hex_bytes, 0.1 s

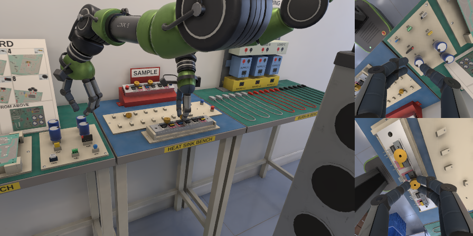R 46 334 721, 1 100 1, -18 -1 98, 12, tips 0 -15 146, 12 14 146, -12 15 146. L -249 280 605, 0 100 0, -96 0 27, 24, tips 0 21 146, 12 -20 147, -12 -20 146. Base. Camera 392, 3 43 90, 100 -7 0

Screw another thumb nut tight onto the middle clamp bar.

8067FF7FF7EC7F4AB6FFF800800800800800800800800800800800800800800800CFE800800800800800800800800800800800800
